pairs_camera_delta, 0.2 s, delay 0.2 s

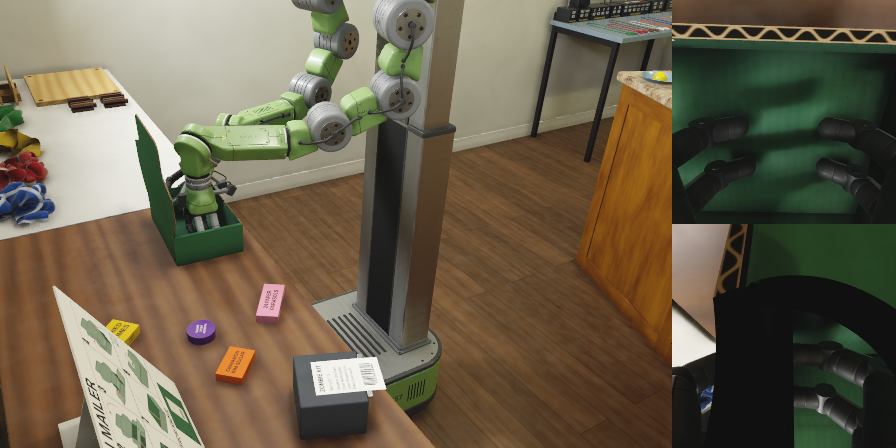R -429 -46 1602, -63 77 8, 46 45 -76, 7, tips 18 -13 128, 18 10 126, -18 9 127, -18 -13 126. L -325 40 1511, -4 87 49, 46 45 -76, 51, tips 19 33 132, 18 -34 132, -18 -30 132, -18 35 132. Base. Camera 800, 3 -87 -50

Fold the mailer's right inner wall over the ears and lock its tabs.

R: position x=+1 y=+19 z=+11 rotation rx=+0.4 ry=+0.1 rz=-0.1 grip=-3 thumb thumb_x=+0 thumb_y=+2 thumb_z=+0 index index_x=+0 index_y=-1 index_z=+1 middle middle_x=+0 middle_y=+0 middle_z=+1 ring ring_x=+0 ring_y=+4 ring_z=+0 | L: position x=+4 y=+12 z=+9 rotation rx=+0.3 ry=+0.4 rz=-0.5 grip=+9 thumb thumb_x=+0 thumb_y=+1 thumb_z=+1 index index_x=+0 index_y=-7 index_z=+4 middle middle_x=+0 middle_y=-3 middle_z=+0 ring ring_x=+0 ring_y=-4 ring_z=+2 | base forward=+0 left=+0 turn_left=+0.0
